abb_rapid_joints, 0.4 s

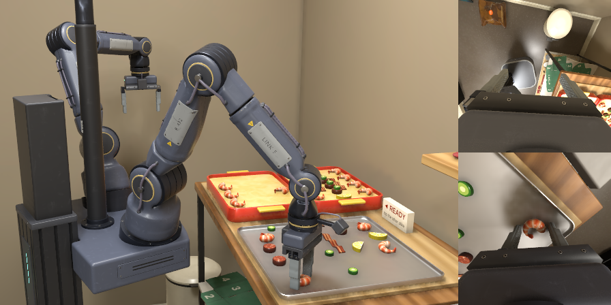R joints 65 15 9 109 -20 41 22, 247 -527 31, 0 0 -100, -91 -42 0, 57. L joints -10 -7 -31 95 -23 84 54, 310 432 265, 0 0 -100, 96 -27 0, 110. Torso joints 518. Base. Camera -488 -1331 601, 54 80 -25, 83 -56 0
T_ROB_R: MoveAbsJ [64.7,14.7,8.7,109.1,-20.0,41.2,22.0], vmax, fine, tool0;
T_ROB_R: g_MoveTo 57.4;
T_ROB_L: MoveAbsJ [-9.7,-7.3,-31.0,95.0,-22.5,83.8,54.1], vmax, fine, tool0;
T_ROB_L: g_MoveTo 110.0;
Set_torso [517.6];
Set_base [0.0,0.0,0.0];

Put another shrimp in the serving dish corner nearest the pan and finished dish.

T_ROB_R: MoveAbsJ [64.8,14.6,8.7,109.1,-20.0,41.3,21.9], vmax, fine, tool0;
T_ROB_R: g_MoveTo 43.4;
Set_base [-0.1,0.2,0.0];
